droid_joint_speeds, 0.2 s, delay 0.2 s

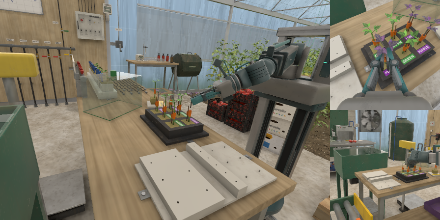R joints -19 82 30 30 -58 -51 76, 707 72 996, 75 -43 -50, -50 -86 -1, 4. Torso joints 695. Camera 1099 543 1174, -46 -81 -35, -88 47 7

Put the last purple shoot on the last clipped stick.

[0.00, -0.05, 0.000, 0.000, -0.03, 0.02, 0.05, 0.95, 0.000]
